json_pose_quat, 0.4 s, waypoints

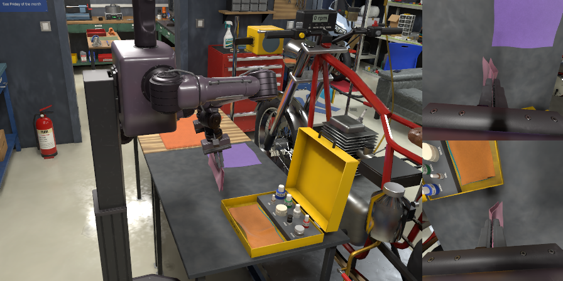R 336 12 170, 23 -3 -97, -96 14 -23, 3. L 363 217 171, 22 -3 -97, 97 -14 22, 2. Base. Camera -148 -1233 897, 30 85 -42, 95 -32 2
{"right": {"position": [0.336, 0.012, 0.170], "rotation": [0.077, -0.651, 0.751, -0.085], "gripper": 0.003}, "left": {"position": [0.363, 0.217, 0.171], "rotation": [0.086, 0.750, 0.652, 0.072], "gripper": 0.002}, "base": [0.000, 0.000, 0.000]}

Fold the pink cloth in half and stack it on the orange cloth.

{"right": {"position": [0.336, 0.014, 0.170], "rotation": [0.076, -0.651, 0.751, -0.085], "gripper": 0.000}, "left": {"position": [0.364, 0.219, 0.170], "rotation": [0.087, 0.750, 0.652, 0.072], "gripper": 0.001}}
